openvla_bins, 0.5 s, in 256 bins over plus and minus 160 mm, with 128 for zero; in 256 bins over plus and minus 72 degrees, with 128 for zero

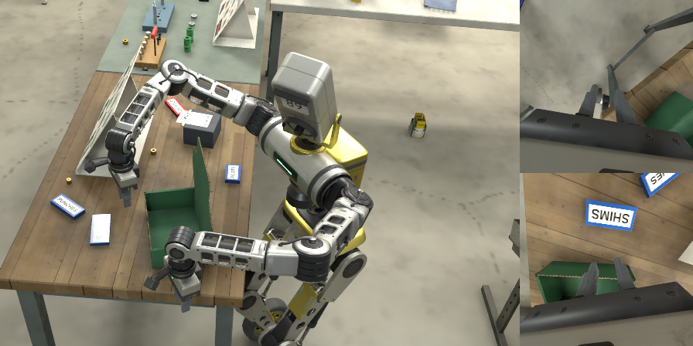R -389 74 1750, -7 76 64, -49 -59 64, 30. L -190 315 1491, -7 76 65, -48 -59 64, 30. Base. Camera 2199, 7 -76 -65

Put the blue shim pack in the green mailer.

108 137 133 130 101 105 126 128 128 128 128 128 128 70 128 128 128
